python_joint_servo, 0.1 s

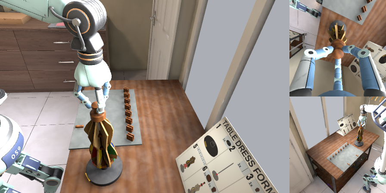R joints 12 8 88 2 75 -9, 450 -88 357, 0 0 -100, 100 -6 0, 27, tips 0 -22 146, 19 10 146, -18 11 146. Torso joints 250. Base. Camera 554 -508 717, 8 79 -61, 100 -4 7
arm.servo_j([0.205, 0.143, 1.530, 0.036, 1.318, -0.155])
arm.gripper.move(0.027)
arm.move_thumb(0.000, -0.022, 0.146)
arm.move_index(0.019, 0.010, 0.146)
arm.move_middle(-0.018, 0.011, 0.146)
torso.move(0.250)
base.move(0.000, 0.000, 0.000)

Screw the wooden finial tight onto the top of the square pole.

arm.servo_j([0.208, 0.138, 1.533, 0.038, 1.317, 0.311])
arm.gripper.move(0.012)
arm.move_thumb(0.000, -0.014, 0.143)
arm.move_index(0.008, 0.006, 0.141)
arm.move_middle(-0.010, 0.002, 0.141)
